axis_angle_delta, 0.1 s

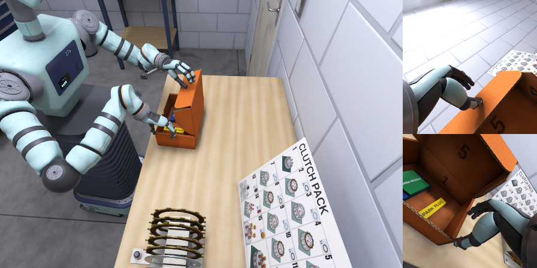R 492 -127 89, 2 0 -100, 100 -2 2, 59, tips 13 4 104, 18 76 105, 3 75 105. L 571 -3 241, 71 -36 -60, -55 26 -80, 30, tips 14 -17 104, 18 -60 105, 3 -60 105. Base. Camera 737 -638 745, -12 63 -77, 98 17 -1

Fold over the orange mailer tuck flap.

right position: 0.6 -1.8 1.6; rotation: 0.82 0.57 0.00 2.4; gripper: 8.1; thumb: 0.0 -1.3 -0.1; index: -0.1 1.2 -0.1; middle: 0.0 1.3 0.0
left position: 0.6 -0.1 -0.2; rotation: 0.40 0.91 0.11 9.0; gripper: 4.7; thumb: -0.5 1.4 0.0; index: 0.0 -0.4 0.0; middle: 0.0 -0.3 0.0
base: 0.0 0.0 0.0
